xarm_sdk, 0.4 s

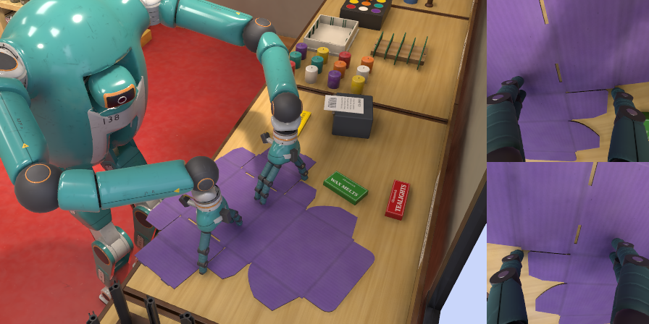R 555 -120 19, 8 9 -99, -12 99 8, 126, tips 0 -78 144, 12 74 147, -12 74 147. L 579 120 19, 8 -11 -99, 32 94 -8, 126, tips 0 77 145, 12 -74 147, -12 -74 147. Base. Camera 1012 -659 933, -43 59 -68, 82 58 -1
right.set_servo_cartesian([554.8, -119.7, 19.0, 175.3, 5.2, -173.3])
right.set_gripper_position(850)
right.move_thumb(0.0, -77.8, 144.4)
right.move_index(11.5, 73.7, 146.7)
right.move_middle(-11.5, 73.7, 146.7)
left.set_servo_cartesian([578.8, 120.4, 19.4, -175.4, 6.2, 161.8])
left.set_gripper_position(850)
left.move_thumb(0.0, 77.0, 144.8)
left.move_index(11.5, -74.0, 146.6)
left.move_middle(-11.5, -74.0, 146.6)
base.move(0.0, 0.0, 0.0)

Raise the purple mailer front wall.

right.set_servo_cartesian([543.7, -123.7, 17.6, 174.3, 5.1, -170.0])
right.move_thumb(0.0, -72.6, 146.5)
right.move_index(11.5, 73.6, 146.8)
right.move_middle(-11.5, 73.6, 146.8)
left.set_servo_cartesian([553.3, 114.3, 18.8, -174.6, 6.1, 165.6])
left.move_thumb(0.0, 72.9, 146.4)
